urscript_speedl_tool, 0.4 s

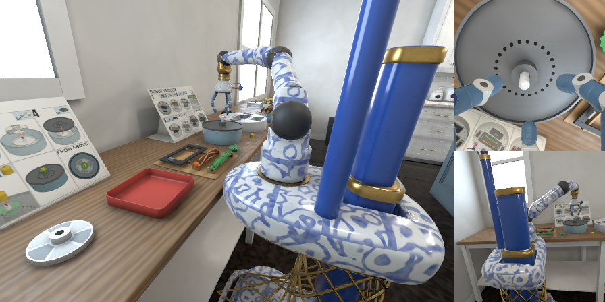R -13 189 1099, 0 100 -2, -38 -2 -92, 64, tips 0 -40 147, 35 20 147, -35 20 147. Base. Camera 360, 1 36 93, 100 -4 0

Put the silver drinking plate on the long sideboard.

speedl(in_tool([-0.005, -0.005, 0.010, -0.01, -0.01, 0.02]), a=5)
rq_move(142)
set_thumb([0.000, 0.000, 0.000])
set_index([0.000, 0.000, 0.000])
set_middle([0.000, 0.000, 0.000])
set_base([0.000, 0.000, 0.000])
